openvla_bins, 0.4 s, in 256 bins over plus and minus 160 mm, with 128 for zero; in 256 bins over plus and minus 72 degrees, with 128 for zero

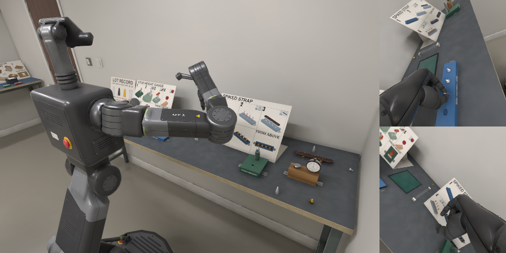R 75 -102 1063, 7 89 45, 36 -45 82, 12, tips 15 28 124, 15 66 125, 7 43 74, -10 41 66, -22 39 60. L -242 31 1432, 7 89 45, -99 1 13, 0, tips 15 -37 124, 16 -54 125, 6 -44 69, -10 -41 61, -21 -40 55. Base. Camera 699, -7 -89 -45

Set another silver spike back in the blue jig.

128 128 128 128 128 128 32 128 128 128 128 128 128 128 128 128 128 128 128 128 128 128 128 129 128 128 128 128 1 128 128 128 128 128 128 128 128 128 128 128 128 128 128 128 128 128 128
